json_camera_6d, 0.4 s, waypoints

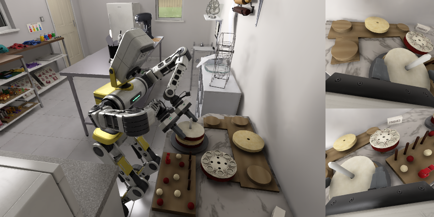R 101 138 882, 69 72 -7, -53 45 -72, 0. L 183 66 993, 71 71 -5, -52 46 -72, 0. Base. Camera 676, 0 -85 -53
{"right": {"position": [0.101, 0.138, 0.882], "rotation": [0.488, -0.536, -0.689, -0.529, 0.446, -0.722], "gripper": 0.000}, "left": {"position": [0.183, 0.066, 0.993], "rotation": [0.484, -0.539, -0.689, -0.515, 0.461, -0.722], "gripper": 0.000}, "base": [0.000, 0.000, 0.000]}

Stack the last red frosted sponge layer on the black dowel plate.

{"right": {"position": [0.097, 0.140, 0.877], "rotation": [0.487, -0.537, -0.689, -0.521, 0.454, -0.723], "gripper": 0.000}, "left": {"position": [0.186, 0.064, 0.998], "rotation": [0.485, -0.537, -0.690, -0.520, 0.457, -0.721], "gripper": 0.001}, "base": [0.000, 0.000, 0.000]}
